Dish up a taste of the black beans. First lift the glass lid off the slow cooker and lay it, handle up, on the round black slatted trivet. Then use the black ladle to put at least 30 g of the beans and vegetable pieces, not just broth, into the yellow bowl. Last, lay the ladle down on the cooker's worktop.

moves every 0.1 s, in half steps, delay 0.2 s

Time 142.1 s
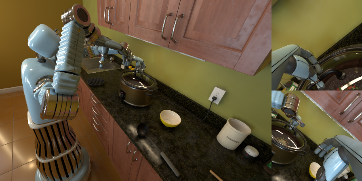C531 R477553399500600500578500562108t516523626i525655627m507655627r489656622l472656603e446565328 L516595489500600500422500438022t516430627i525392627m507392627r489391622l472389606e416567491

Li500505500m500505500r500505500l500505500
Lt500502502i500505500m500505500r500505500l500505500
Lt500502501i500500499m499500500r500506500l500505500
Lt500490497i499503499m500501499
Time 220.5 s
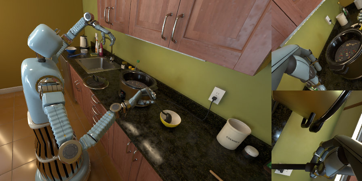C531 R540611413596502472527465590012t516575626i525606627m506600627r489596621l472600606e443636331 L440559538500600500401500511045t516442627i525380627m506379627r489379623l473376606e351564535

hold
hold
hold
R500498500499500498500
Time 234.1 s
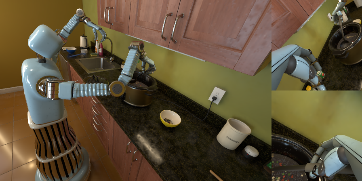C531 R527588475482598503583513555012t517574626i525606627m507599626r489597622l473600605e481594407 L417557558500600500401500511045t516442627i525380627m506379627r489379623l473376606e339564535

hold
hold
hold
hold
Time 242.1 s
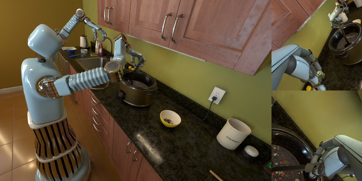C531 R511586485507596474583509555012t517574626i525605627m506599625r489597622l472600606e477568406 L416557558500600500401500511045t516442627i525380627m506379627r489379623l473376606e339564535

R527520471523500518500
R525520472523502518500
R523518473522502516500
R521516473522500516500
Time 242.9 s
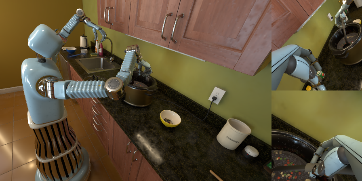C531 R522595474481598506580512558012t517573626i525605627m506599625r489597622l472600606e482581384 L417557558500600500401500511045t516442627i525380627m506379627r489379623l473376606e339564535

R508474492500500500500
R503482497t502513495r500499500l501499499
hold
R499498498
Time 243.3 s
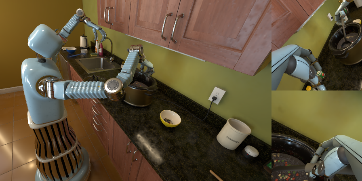C531 R524591472479597510580512559012t517573626i525605627m506599625r489597622l472600606e482580383 L417557558500600500401500511045t516442627i525380627m506379627r489379623l473376606e339564535

hold
hold
hold
hold
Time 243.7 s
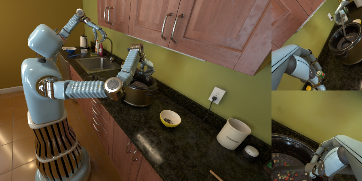C531 R525590472479597509580512559012t517574626i525605627m506599625r489596622l473599605e482579383 L417557558500600500401500511045t516442627i525380627m506379627r489379623l473376606e339564535

hold
hold
hold
hold
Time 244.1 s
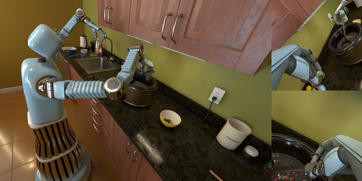C531 R525590471479597509580512559012t517574626i525605627m506599625r489596622l474599605e482579383 L417557558500600500401500511045t516442627i525380627m506379627r489379623l473376606e339564535

hold
hold
hold
R501486493497502499500
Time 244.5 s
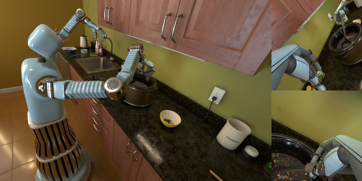C531 R525590471479597509580512559012t517574626i525605627m506599625r489596622l474599605e482579383 L417557558500600500401500511045t516442627i525380627m506379627r489379623l473376606e339564535

R505474487495504498500
R507466482494504496500r500501500l499501500
R508464479494504496500
R512466473
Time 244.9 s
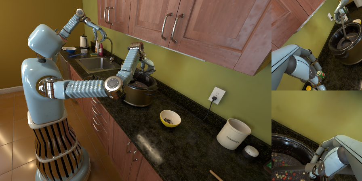C531 R525587470480598507581512557012t517574626i525605627m506599625r489596622l474599605e481577384 L417557558500600500401500511045t516442627i525380627m506379627r489379623l473376606e339564535

R514472468498504501500
R520476456504506505500
R527482447510506509500
R531490436516506512500
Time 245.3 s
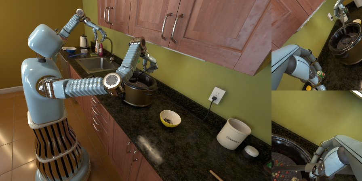C531 R528580464482598504583513554012t517574626i525605627m506599625r489597622l473600605e481573384 L417557558500600500401500511045t516442627i525380627m506379627r489379623l473376606e339564535

R532494434519506514500
R530496434519506514500
R527498436517506514500m500500501r500499500l500499500
R526498434517508514500
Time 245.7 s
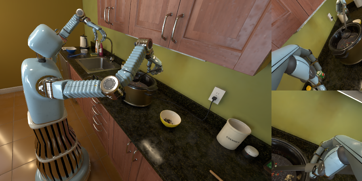C531 R534578452474595516584514552012t517574626i525605627m506599625r489597622l473600605e480574375 L417557557500600500401500511045t516442627i525380627m506379627r489379623l473376606e339564535

R524498435519508514500
R521500438519508514500
R519500444516508512500
R514500457513506510500
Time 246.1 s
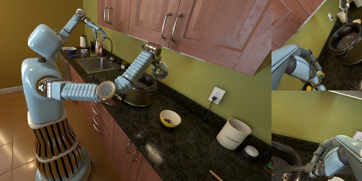C531 R540577438466589530585516550012t517574626i525605627m506599626r489596622l473599605e478577366 L417557558500600500401500511045t516442627i525380627m506379627r489379623l473376606e339564535

R509500470510504507500e491498480
R504500485
R500498496
hold
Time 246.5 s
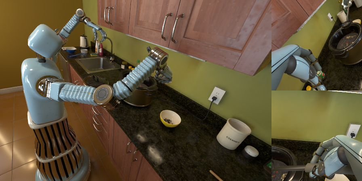C531 R543578429461583540586518548012t517574626i525605627m506599626r489596622l473599605e476578361 L417557557500600500401500511045t516442627i525380627m506379627r489379623l473376606e339564535

hold
hold
hold
hold
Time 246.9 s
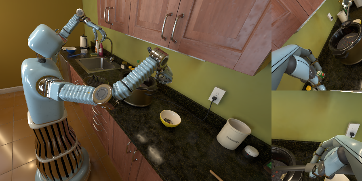C531 R544578428461583540586518547012t517574626i525605627m506599626r489596622l473599605e476577361 L417557558500600500401500511045t516442627i525380627m506379627r489379623l473376606e339564535

hold
hold
hold
hold
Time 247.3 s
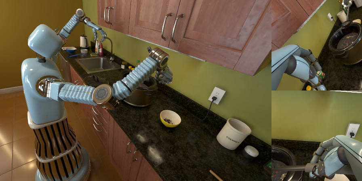C531 R543577428461583540586518547012t517574626i525605627m506599626r489596622l473599605e476577361 L417557558500600500401500511045t516442627i525380627m506379627r489379623l473376606e339564535

hold
hold
R503498488503504501500
R508498474503508501500
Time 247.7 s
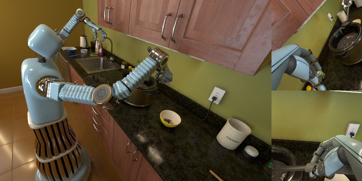C531 R543577428461583540586518547012t517574626i525605627m506599626r489596622l473599605e476577361 L417557558500600500401500511045t516442627i525380627m506379627r489379623l473376606e339564535

R514498461500512500500
R519498448498514501500
R521496438500518500500
R523496433499522498500
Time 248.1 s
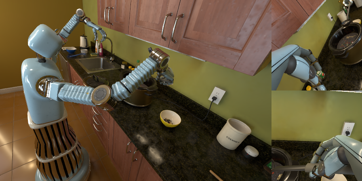C531 R545577423463583543589518542012t517574626i525605627m506599626r489596622l473599605e475577358 L417557557500600500401500511045t516442627i525380627m506379627r489379623l473376606e339564535

R525496432497524499500
R525496432498522501500
R524498435500522500500
R524496435500524500500
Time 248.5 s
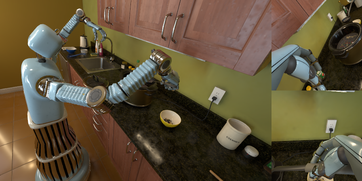C531 R551577409471584546595518527012t517574626i525605627m506599626r489596622l473599605e472576353 L417557557500600500401500511045t516442627i525380627m506379627r489379623l473376606e339564535

R523496438500522500500
R523500442499522498500
R525508443497522499500
R525514443497520499500
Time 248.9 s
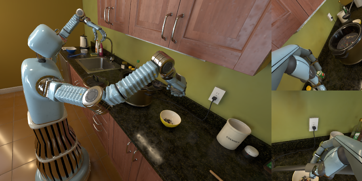C531 R557576395479584550598518511012t517574626i525605627m506599626r489596622l473599605e470574350 L417557557500600500401500511045t516442627i525380627m506379627r489379623l473376606e339564535

R524520450500516500500
R522528455500512500500
R523534462500510500500
R522538464500508500500
